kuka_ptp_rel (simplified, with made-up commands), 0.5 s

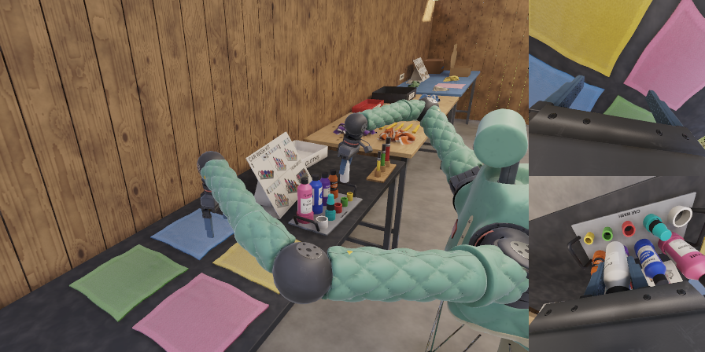R joints -33 111 55 134 104 -89 77, 544 -346 195, 19 -7 -98, 31 95 -1, 36. L joints 106 35 -93 82 102 -97 48, 888 175 183, 0 0 -100, 0 100 0, 110. Torso joints 453. Base. Camera 401 1067 774, 31 -87 -39, -95 -32 -5

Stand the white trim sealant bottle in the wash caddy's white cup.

R: PTP_REL {A1 -4.84, A2 14.84, A3 3.08, A4 -3.43, A5 2.94, A6 7.63, A7 8.59}
R: GRIP(30.2)
L: PTP_REL {A1 0.05, A2 -0.02, A3 0.00, A4 0.10, A5 0.00, A6 -0.02, A7 0.11}
